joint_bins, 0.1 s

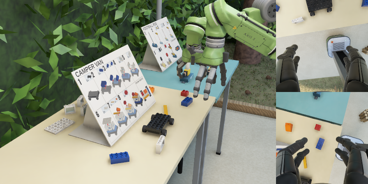R joints -39 12 59 13 119 115 -17, 506 18 153, 12 -40 -91, -95 -32 1, 77, tips 18 -47 147, 18 46 147, -18 46 147, -18 -46 147. L joints 21 -38 62 93 108 161 169, 350 300 218, 0 0 -100, -15 -99 0, 126, tips 18 74 147, 18 -74 147, -18 -74 147, -18 74 147. Torso joints 827. Base. Camera 125 1276 629, 42 -81 -40, -89 -46 0

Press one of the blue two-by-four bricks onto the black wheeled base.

126 121 130 132 129 118 123 156 128 128 128 128 128 128 128 128 128 128 128 128 128 128 128 128 128 128 128 255 128 128 128 128 128 128 128 128 128 128 128 128 128 128 128 128
